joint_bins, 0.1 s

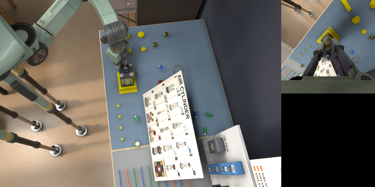R joints -11 104 66 114 66 106 150, 486 -301 1003, 0 0 -100, 98 18 0, 19. Torso joints 617. Base. Camera 224 -694 1938, 24 23 -95, 74 -68 2

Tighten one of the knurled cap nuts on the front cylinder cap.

128 128 128 128 128 128 129 74 128 128 128 128
